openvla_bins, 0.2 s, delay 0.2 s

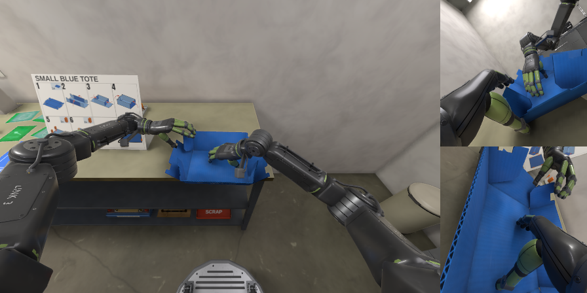R 22 82 634, 5 59 81, -90 -32 29, 96, tips 15 -22 117, 21 116 118, 4 116 119, -12 117 116, -28 114 96. L -149 -21 633, 69 54 48, -72 46 52, 96, tips 15 9 124, 21 -101 126, 4 -104 125, -13 -104 122, -28 -102 103. Base. Head 0 46. Camera 520, 0 -70 -72

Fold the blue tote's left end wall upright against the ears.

128 128 128 128 128 128 255 128 128 128 128 128 128 128 128 128 128 128 128 128 128 128 130 128 127 127 125 131 220 128 127 127 128 128 128 128 131 128 128 131 128 128 128 128 128 128 128 128 128
